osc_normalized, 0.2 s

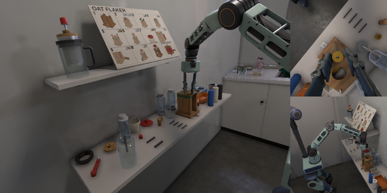R 580 -177 183, 2 10 -99, 55 83 9, 34. Base. Camera 108 597 480, 71 -62 -33, -68 -73 -11

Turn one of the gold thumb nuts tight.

[0.000, 0.000, 0.000, -0.012, -0.061, 0.655, 0.50, 0.000, 0.000, 0.000]
